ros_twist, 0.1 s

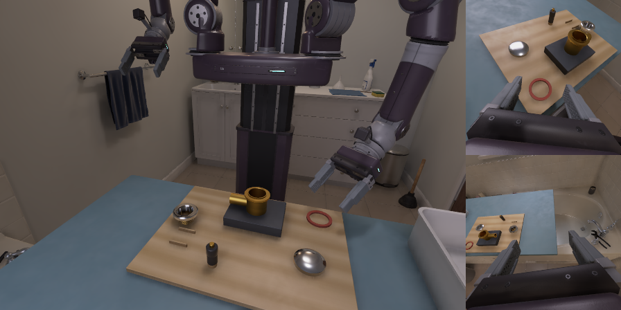R 255 -308 1165, 81 10 -58, 14 -99 2, 94. L 364 244 922, 55 -52 -65, -69 -73 0, 80. Base. Camera 882 170 1240, -87 -27 -42, -30 95 1

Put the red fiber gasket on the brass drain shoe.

right_twist: {linear: {x: 0.000, y: 0.000, z: 0.000}, angular: {x: 0.00, y: 0.00, z: 0.00}}
right_gripper: {position: 0.094}
left_twist: {linear: {x: 0.007, y: -0.005, z: -0.013}, angular: {x: 0.00, y: 0.00, z: 0.00}}
left_gripper: {position: 0.080}
cmd_vel: {linear: {x: 0.000, y: 0.000}, angular: {z: 0.00}}
